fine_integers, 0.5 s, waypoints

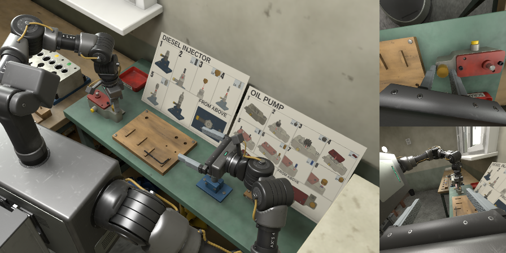R 381 -234 295, 11 99 -7, 99 -11 2, 110. L 566 220 77, 0 0 -100, 54 84 1, 35. Camera -276 -589 1191, 59 33 -74, 48 -88 -1
38144,-23400,29479,-13351,-12231,-12707,11000,56604,22017,7675,8898,30113,82,3466

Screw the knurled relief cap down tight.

38125,-23444,29506,-13350,-12233,-12719,11000,56599,21997,7758,8428,30255,56,0
